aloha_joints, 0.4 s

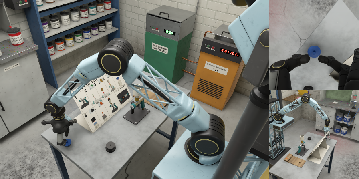R joints -20 49 3 90 -4 41 78, 742 282 58, 0 -1 -100, 62 -79 1, 24, tips 0 -25 158, 30 124 157, 0 22 160, -30 125 156. Torso joints 500. Base. Camera -54 656 1064, 48 -62 -62, -78 -63 2
[-0.354, 0.852, 0.059, 1.579, -0.075, 0.713, 1.353, 0.16, 0.000, -0.025, 0.158, 0.030, 0.124, 0.157, 0.000, 0.022, 0.160, -0.030, 0.125, 0.156, 0.500, 0.000, 0.000, 0.000]

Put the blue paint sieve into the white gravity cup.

[-0.351, 0.873, 0.059, 1.579, -0.073, 0.690, 1.350, 0.16, 0.000, -0.025, 0.158, 0.030, 0.125, 0.157, 0.000, 0.023, 0.160, -0.030, 0.125, 0.156, 0.500, 0.000, 0.000, 0.000]
